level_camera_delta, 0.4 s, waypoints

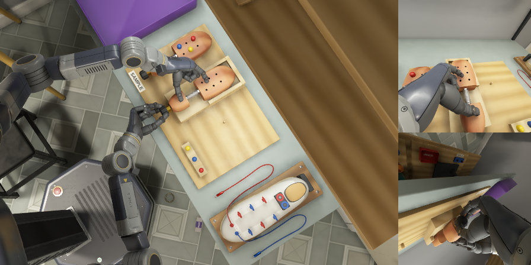R -105 1264 277, 84 15 52, -51 54 67, 25, tips 16 27 124, 24 69 125, 6 66 125, -10 43 56, -22 42 51. L -5 1228 347, 34 75 -57, -80 -8 -59, 61, tips 19 5 124, 15 -97 125, 6 -44 74, -10 -40 66, -21 -39 60. Base. Camera 1329, 1 99 16, 100 -1 0

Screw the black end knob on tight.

R500503501458492475507t500496500i500504500m500504500r500500501l500500500 L500518501504501499485t474480498i499502500m500500500r500500500l500500500 B500500500
